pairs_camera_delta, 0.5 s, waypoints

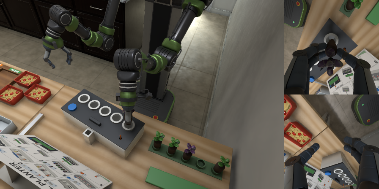R -418 -160 956, 3 74 67, 83 -39 40, 60, tips 0 -39 145, 12 38 146, -12 38 146. L -56 83 738, -6 64 77, 5 77 -64, 22, tips 0 20 145, 12 -20 146, -12 -19 146. Base. Camera 788, 6 -66 -75

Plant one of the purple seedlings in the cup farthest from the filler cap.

R: grip=+1 thumb thumb_x=+0 thumb_y=+0 thumb_z=+0 index index_x=+0 index_y=+0 index_z=+0 middle middle_x=+0 middle_y=+1 middle_z=+0 | L: position x=+1 y=+12 z=+16 rotation rx=-0.3 ry=-0.5 rz=+0.4 grip=-15 thumb thumb_x=+0 thumb_y=-4 thumb_z=-1 index index_x=+0 index_y=+5 index_z=-1 middle middle_x=+0 middle_y=+3 middle_z=-1 | base forward=+0 left=+0 turn_left=+0.0
